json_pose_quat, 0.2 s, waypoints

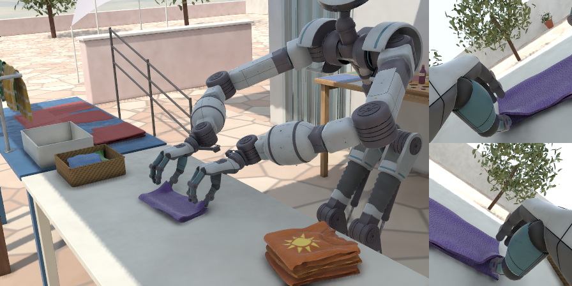R 902 -125 48, 52 6 -85, 85 10 52, 37, tips 21 29 153, 30 87 154, 6 86 155. L 872 94 45, 51 6 -86, -85 -9 -52, 37, tips 21 -29 153, 30 -87 154, 6 -86 154. Base. Camera 1618 1519 747, -47 -83 -30, -86 51 -5
{"right": {"position": [0.902, -0.125, 0.048], "rotation": [0.180, 0.639, 0.719, 0.205], "gripper": 0.037, "thumb": [0.021, 0.029, 0.153], "index": [0.030, 0.087, 0.154], "middle": [0.006, 0.086, 0.155]}, "left": {"position": [0.872, 0.094, 0.045], "rotation": [0.201, -0.715, 0.646, -0.178], "gripper": 0.037, "thumb": [0.021, -0.029, 0.153], "index": [0.030, -0.087, 0.154], "middle": [0.006, -0.086, 0.154]}, "base": [0.000, 0.000, 0.000]}

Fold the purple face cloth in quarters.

{"right": {"position": [0.896, -0.125, 0.049], "rotation": [0.170, 0.642, 0.721, 0.198], "thumb": [0.022, 0.029, 0.153], "middle": [0.006, 0.087, 0.155]}, "left": {"position": [0.865, 0.093, 0.047], "rotation": [0.193, -0.717, 0.647, -0.172], "middle": [0.006, -0.087, 0.155]}}
